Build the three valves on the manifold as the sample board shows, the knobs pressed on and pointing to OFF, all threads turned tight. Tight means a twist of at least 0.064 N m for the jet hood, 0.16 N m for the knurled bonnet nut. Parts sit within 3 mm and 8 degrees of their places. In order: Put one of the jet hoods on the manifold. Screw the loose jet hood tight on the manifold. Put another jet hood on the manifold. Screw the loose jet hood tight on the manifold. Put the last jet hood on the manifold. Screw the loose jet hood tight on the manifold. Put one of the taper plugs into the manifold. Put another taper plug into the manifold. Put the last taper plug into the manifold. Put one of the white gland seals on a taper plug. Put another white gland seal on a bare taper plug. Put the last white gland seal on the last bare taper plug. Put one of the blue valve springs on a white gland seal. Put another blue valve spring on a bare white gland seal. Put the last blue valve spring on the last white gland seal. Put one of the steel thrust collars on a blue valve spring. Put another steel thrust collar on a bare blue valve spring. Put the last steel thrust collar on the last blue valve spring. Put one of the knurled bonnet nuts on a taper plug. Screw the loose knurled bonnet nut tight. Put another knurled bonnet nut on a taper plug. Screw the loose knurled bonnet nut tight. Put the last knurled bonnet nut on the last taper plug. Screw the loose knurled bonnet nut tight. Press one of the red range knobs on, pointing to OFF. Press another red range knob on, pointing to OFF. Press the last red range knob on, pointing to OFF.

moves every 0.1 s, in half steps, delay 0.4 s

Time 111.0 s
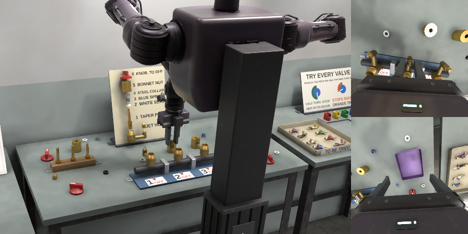C523 R591682712500600500594500534110e647587672 L511701653500600500586500552027e463575642

L500498497500456500500
L500498497500410500500
L500500497501394499500e455556485
L499500499501396499500
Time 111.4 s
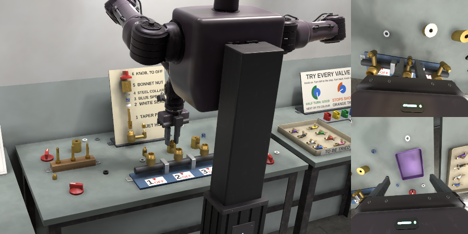C523 R591682712500600500594500534110e647587671 L511700653500600500585500552027e463574642

L497500497500396500500
L500498497500394500500
L500500497500394500500
L499500499500394500500
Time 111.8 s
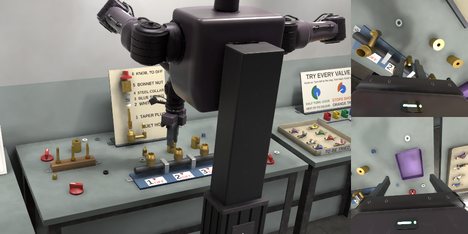C523 R591682712500600500594500534110e647587671 L512701653500600500538500592027e457581640

L500500497500394500500
L500498497500394500500
L500498497500394500500
L497500497500394500500e495520491
